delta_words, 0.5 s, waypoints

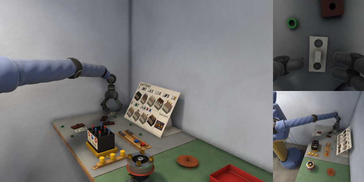R -192 534 1560, 0 100 -1, -97 0 25, 48, tips 0 -36 158, 15 35 160, -15 34 160. Base. Camera 558, 0 23 97, 100 -1 0

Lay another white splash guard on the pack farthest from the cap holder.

R down 14 near 7 ccw 1 close 10t500505500i500495500m500495500 B500500500
